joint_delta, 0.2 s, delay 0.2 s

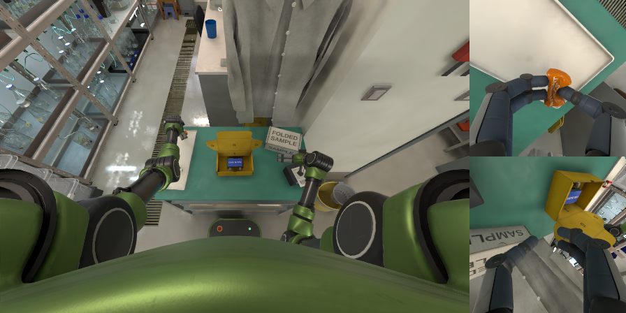R joints 24 -11 114 13 -74 -114, 478 -253 170, 40 65 -65, -34 76 55, 30, tips 0 -24 146, 12 23 147, -12 23 147. L joints 11 32 44 -13 -37 -155, 698 345 49, 2 -5 -100, 89 45 0, 12, tips 0 22 130, 12 -7 132, -12 -6 132. Torso joints 806. Base. Head 0 63. Camera 97 0 931, 45 0 -89, 0 -100 0

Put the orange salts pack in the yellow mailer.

R501499503500499499501t500500500i500500500m500500500 L472394693456398606488t500497500i500503498m500502498 B500500500 E500500
